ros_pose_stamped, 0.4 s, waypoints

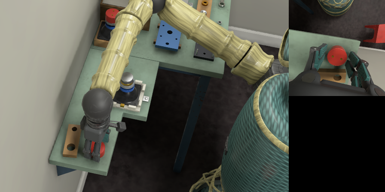R 617 117 30, 0 0 -100, 14 99 0, 66. Camera 439 853 1273, 4 -62 -79, -98 -18 9
pose: {position: {x: 0.6173, y: 0.1168, z: 0.0300}, orientation: {x: 0.069, y: 0.998, z: -0.001, w: 0.002}}
gripper: {position: 0.0661}

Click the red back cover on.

pose: {position: {x: 0.6173, y: 0.1175, z: 0.0282}, orientation: {x: 0.069, y: 0.998, z: 0.003, w: 0.002}}
gripper: {position: 0.0420}
